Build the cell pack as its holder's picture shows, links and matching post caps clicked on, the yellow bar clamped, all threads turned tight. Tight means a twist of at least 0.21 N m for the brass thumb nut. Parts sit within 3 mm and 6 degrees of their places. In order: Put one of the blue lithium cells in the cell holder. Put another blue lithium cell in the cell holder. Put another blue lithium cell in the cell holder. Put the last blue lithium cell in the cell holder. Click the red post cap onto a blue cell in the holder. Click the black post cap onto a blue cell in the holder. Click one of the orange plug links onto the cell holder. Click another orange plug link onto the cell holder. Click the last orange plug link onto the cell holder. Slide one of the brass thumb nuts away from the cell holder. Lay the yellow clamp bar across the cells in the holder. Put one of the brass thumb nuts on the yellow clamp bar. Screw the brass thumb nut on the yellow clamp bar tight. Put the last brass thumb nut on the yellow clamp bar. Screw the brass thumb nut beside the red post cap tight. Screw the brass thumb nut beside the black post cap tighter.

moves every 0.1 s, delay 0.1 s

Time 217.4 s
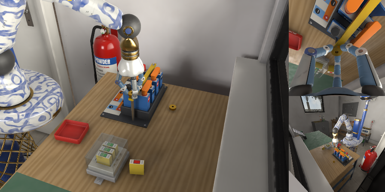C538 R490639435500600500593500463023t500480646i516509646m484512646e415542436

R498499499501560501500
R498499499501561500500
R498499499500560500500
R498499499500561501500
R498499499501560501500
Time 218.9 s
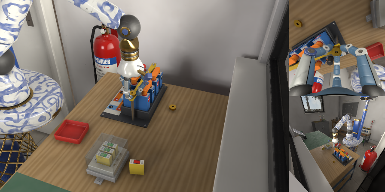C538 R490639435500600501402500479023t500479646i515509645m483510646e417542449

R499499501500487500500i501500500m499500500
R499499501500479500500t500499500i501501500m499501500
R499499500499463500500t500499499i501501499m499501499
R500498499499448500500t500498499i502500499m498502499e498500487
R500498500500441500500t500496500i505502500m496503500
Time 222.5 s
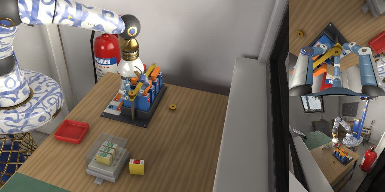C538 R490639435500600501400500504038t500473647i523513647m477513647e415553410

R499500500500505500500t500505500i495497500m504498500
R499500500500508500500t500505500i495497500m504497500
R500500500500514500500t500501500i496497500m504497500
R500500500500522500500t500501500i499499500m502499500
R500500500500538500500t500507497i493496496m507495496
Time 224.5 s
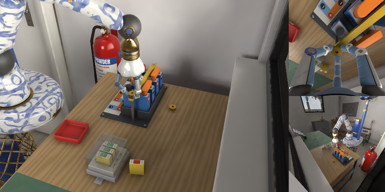C538 R490639435499600500599501483022t500480646i516509646m485512646e416543435

R499499498501560500500
R498499498500560500500
R498499498500560500500
R498499499500561500500
R498499499500561500500
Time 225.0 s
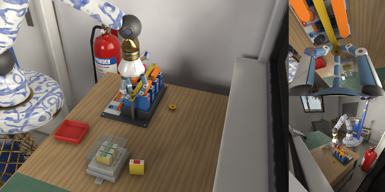C538 R490639435500600500529500404022t500479646i516509646m484511646e416542441

R499499499501560501500i482491490m515485490
R499499499501560501500e501500507
R499499499500561500500
R499499500500560500500
R500499500500556500500i485490491m517486489
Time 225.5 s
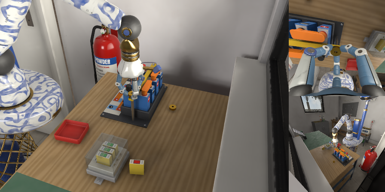C538 R490639434500600501426500433022t500479646i514509645m482509646e417542446

R500499500500536500500
R501499500500513500500
hold
Ri486488491
R500500500500500500500
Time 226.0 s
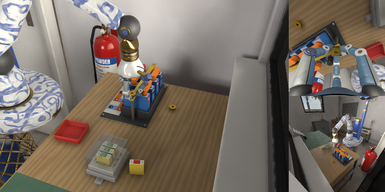C538 R490639434500600501402500480022t500480646i514510645m482509646e417542449

hold
hold
hold
R500500500500500500500
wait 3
Ri487489492m517487489
R501499500500497500500t500508497i494494497m509493496
R501499500499492500500t500499500i500500501m500500501
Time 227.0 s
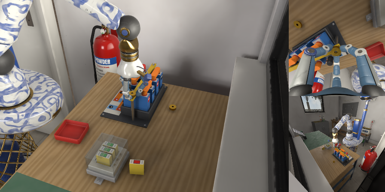C538 R490639434500600501402501480022t500479646i514509646m482509646e417542449

R501499500499486500500i501500500m499500500
R501499500500479500500t500498500i501500500m499501500
R500499500500463500500t500498500i502500499m499501499
R500498500499448500500t500497500i503500499m498502499
R500498500499441500500t500496500i507502500m496503500
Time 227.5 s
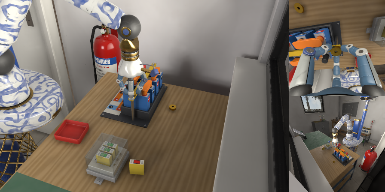C538 R490639434500600500421500439028t500476647i516511646m480511647e417542448

R500498500500440500500m497502500
R500498500500439500500
R500499500500439500500
R500499500500439500500m500501500
R500500500500439500500
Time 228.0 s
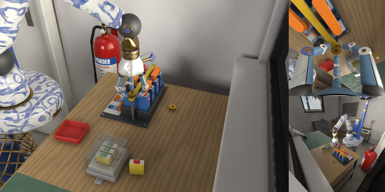C538 R490638434499600500520500402037t500473647i523513646m477513646e416542442

R499500500499440500500
R499500500499440500500
R500499500500439500500
R500500500500440500500e498502485
R500500500500439500500
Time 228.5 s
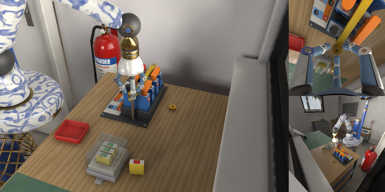C538 R490638435500600499597500476037t500473647i523513646m477514646e415542437

R500500500500440500500
R500500500500440500500
R499500500499440500500
R499500500499439500500
R500500500500439500500
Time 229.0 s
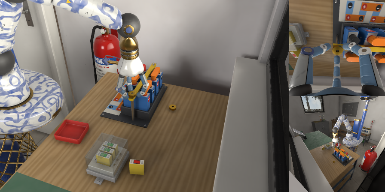C538 R490638435500600499564500576038t500473647i523513646m477514646e415543430

R500500500500439500500
R500499500499440500500
R500500500499440500500
R500500500500440500500e500508481
R499501500500440500500
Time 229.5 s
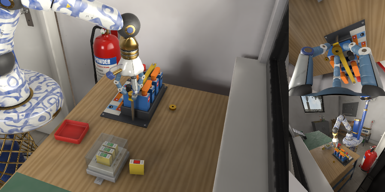C538 R490638435500600500459500591038t500473647i523513646m477514646e414546422

R499501500500440500500
R500502500499439500500
R500502500500443500500
R500502500500465500500
R500501500500487499500
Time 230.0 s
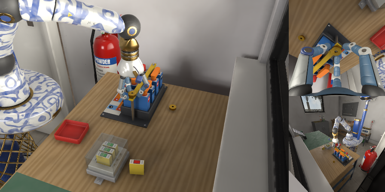C538 R490639435500600501400500509038t500473647i523513646m477514646e415551413

R500500500
hold
Rt500503500i498499500m502499500
R500500500500502501500t500505500i496498500m507496500
R500500500500503500500t500505500m508495500
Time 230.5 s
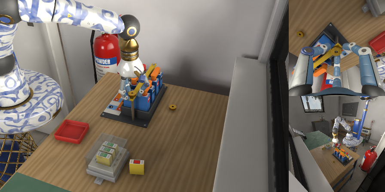C538 R490639435500600500400500505035t500474647i522513646m478513646e415552412

R500500500500505500500t500505500i496498500m504497500
R499500500500508500500t500501500i496497500m499500500
R500500499500514500500i496497500
R499500499500522500500t500505498i497498498m505497498
R499499500500538500500t500511496i491495495m513492494
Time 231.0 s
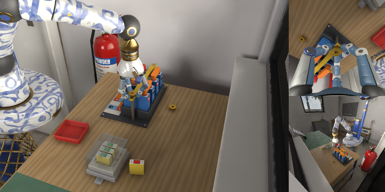C538 R490639435500600500403500522027t500477647i517509647m480511647e415551413

R500500501500552500500t500514494i486493492m518489491
R500499500501559500500t500514494i485493492m518488490
R500499500501560500500t500515493i483492490m519486489e500493513
R500499500500560500500t500515493i482492490m520485488
R500499500500560500500
